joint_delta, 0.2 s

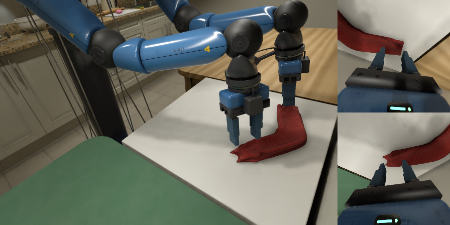R joints -20 40 59 -7 -92 55, 659 -32 857, 16 -8 -98, 57 82 3, 46. L joints -3 39 61 -3 -90 22, 694 194 856, 17 4 -98, -32 95 -2, 46. Torso joints 652. Base. Camera 783 -399 1199, -58 58 -57, 76 64 -12

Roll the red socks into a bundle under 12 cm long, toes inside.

R511512431500558501500 L503528402500572501500 B500500500
